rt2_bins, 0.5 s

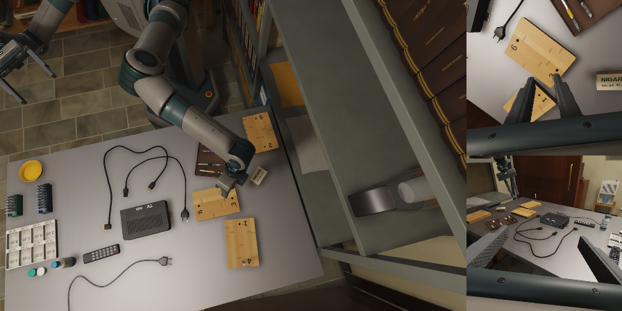R 570 -35 269, 25 94 -23, 95 -28 -13, 128. L 537 735 154, 27 -1 -96, -96 8 -27, 34. Base. Camera 652 823 1053, -25 -14 -96, -49 87 0

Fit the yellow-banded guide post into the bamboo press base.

0 128 128 128 128 128 128 0 100 98 100 72 152 164 188 128 128 128
